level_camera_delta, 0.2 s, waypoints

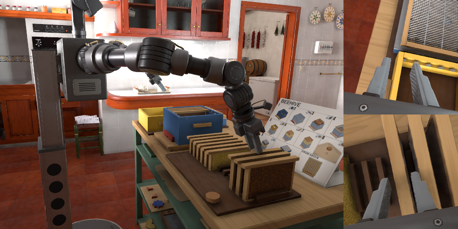R 299 313 829, 40 91 14, 34 0 -94, 31. L -55 234 1760, 58 79 21, 34 0 -94, 30. Base. Camera 470, 0 23 97, 100 -1 0

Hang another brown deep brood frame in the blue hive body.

R500512500500500500500 L500500500500500500500 B500500500
